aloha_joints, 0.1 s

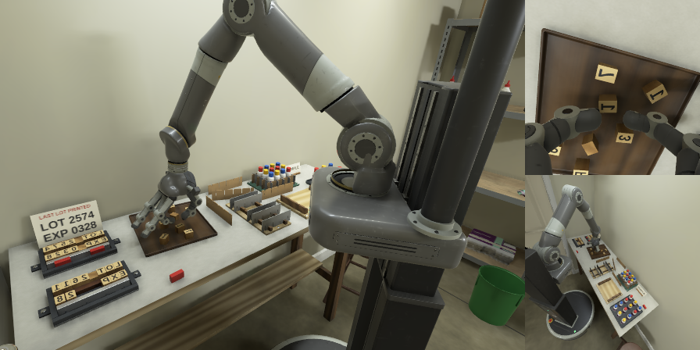R joints 9 43 -2 109 3 32 -84, 575 -82 50, 3 5 -100, 56 83 6, 24, tips 0 -25 157, 30 124 157, 0 22 160, -30 125 157. Torso joints 861. Base. Camera 186 667 571, 15 -91 -39, -98 -18 6
[0.152, 0.749, -0.042, 1.896, 0.044, 0.556, -1.470, 0.16, 0.000, -0.025, 0.157, 0.030, 0.124, 0.157, 0.000, 0.022, 0.160, -0.030, 0.125, 0.157, 0.861, 0.000, 0.000, 0.000]

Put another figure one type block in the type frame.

[0.163, 0.750, -0.039, 1.898, 0.033, 0.554, -1.490, 0.16, 0.000, -0.025, 0.157, 0.030, 0.124, 0.157, 0.000, 0.023, 0.160, -0.030, 0.125, 0.157, 0.861, 0.000, 0.000, 0.000]
